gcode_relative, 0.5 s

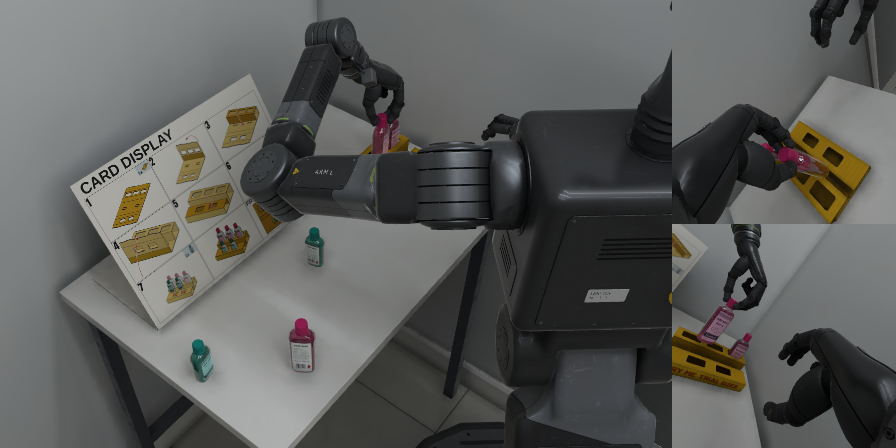R 417 44 172, 55 36 -75, 63 41 66, 60, tips 15 9 124, 24 84 125, 6 84 125, -9 40 66, -21 39 59. L 503 262 194, -1 0 -100, -45 89 0, 14, tips 14 -32 124, 24 -61 125, 6 -61 125, -10 -43 56, -22 -42 51. Base. Camera -650 392 1074, 70 -2 -71, -3 -100 0

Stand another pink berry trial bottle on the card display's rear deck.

T1 G91 G1 X0.7 Y0.3 Z-0.3 A0.0 B0.1 C0.0 S59.4
T2 G91 G1 X49.5 Y6.9 Z-12.5 A0.3 B-0.1 C-12.1 S0.4
